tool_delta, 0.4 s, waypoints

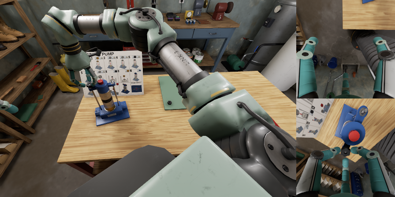R -276 367 430, 0 100 0, 18 0 -98, 31, tips 0 -23 147, 20 12 147, -20 11 146. L -411 244 136, 0 100 0, 82 0 57, 142, tips 0 82 147, 71 -41 147, -71 -41 147. Base. Head -35 48. Camera 639, 0 74 67, 100 0 0

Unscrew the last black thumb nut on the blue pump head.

R500500501500500623499t500500500i500500500m501500500 L500500500500500500500 B500500500
